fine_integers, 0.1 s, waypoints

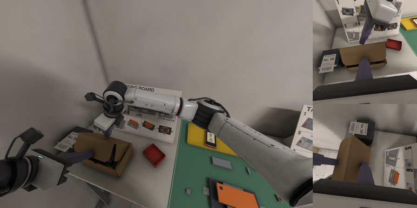R 528 91 987, 24 34 -91, 81 -58 0, 0. L 437 154 998, 54 -39 -74, -59 -81 -1, 0. Base. Head -18 35. Camera 153 -27 1382, 78 -25 -57, -31 -95 0
52811,9069,98694,-25773,-13191,-5544,0,43715,15351,99828,26125,-8492,10050,0,0,0,0,-3124,6097

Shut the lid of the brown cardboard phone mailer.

52447,9416,98151,-25656,-13405,-5480,0,44483,14918,98206,26128,-8380,10058,0,0,-1,-2,-2945,6105
